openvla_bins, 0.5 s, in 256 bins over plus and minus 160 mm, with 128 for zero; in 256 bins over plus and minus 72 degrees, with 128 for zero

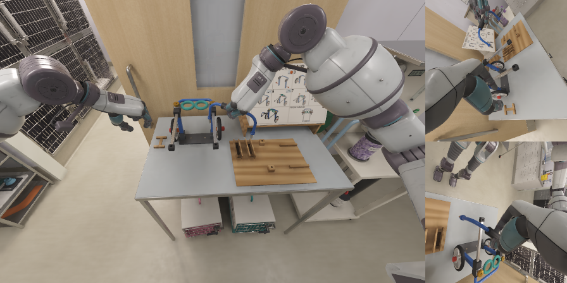R 69 -109 516, -26 11 96, -61 75 -25, 6, tips 21 39 153, 24 76 154, 9 55 79. L -269 -56 564, -13 41 90, -93 28 -26, 18, tips 21 -31 153, 23 -85 155, 8 -54 93. Head -3 47. Camera 1537, 0 -68 -73

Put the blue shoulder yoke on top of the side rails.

40 152 116 132 101 97 0 128 128 128 128 128 128 128 128 128 128 128 128 128 128 128 39 128 128 128 128 128 128 128 128 128 128 128
